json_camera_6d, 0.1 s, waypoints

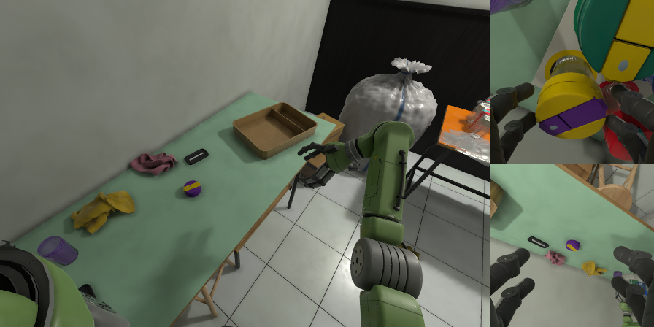R 197 16 697, -65 32 68, -13 84 -52, 88, tips 19 -52 146, 18 52 147, -18 52 146, -18 -52 146. L -770 314 636, -25 63 73, -10 74 -67, 80, tips 19 48 146, 18 -48 146, -18 -47 147, -18 46 147. Base. Camera 802, 0 -68 -73
{"right": {"position": [0.197, 0.016, 0.697], "rotation": [0.745, 0.434, 0.507, -0.134, 0.842, -0.523], "gripper": 0.088, "thumb": [0.019, -0.052, 0.146], "index": [0.018, 0.052, 0.147], "middle": [-0.018, 0.052, 0.146], "ring": [-0.018, -0.052, 0.146]}, "left": {"position": [-0.770, 0.314, 0.636], "rotation": [0.962, 0.242, 0.125, -0.099, 0.737, -0.669], "gripper": 0.080, "thumb": [0.019, 0.048, 0.146], "index": [0.018, -0.048, 0.146], "middle": [-0.018, -0.047, 0.147], "ring": [-0.018, 0.046, 0.147]}, "base": [0.000, 0.000, 0.000]}

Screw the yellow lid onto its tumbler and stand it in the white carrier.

{"right": {"position": [0.197, 0.016, 0.697], "rotation": [0.744, 0.434, 0.508, -0.134, 0.842, -0.523], "gripper": 0.089, "thumb": [0.019, -0.053, 0.146], "index": [0.018, 0.052, 0.146], "middle": [-0.018, 0.053, 0.146], "ring": [-0.018, -0.052, 0.146]}, "left": {"position": [-0.771, 0.314, 0.636], "rotation": [0.962, 0.242, 0.125, -0.099, 0.737, -0.668], "gripper": 0.082, "thumb": [0.018, 0.049, 0.146], "index": [0.018, -0.048, 0.146], "middle": [-0.018, -0.048, 0.146], "ring": [-0.018, 0.052, 0.146]}, "base": [0.000, 0.000, 0.000]}
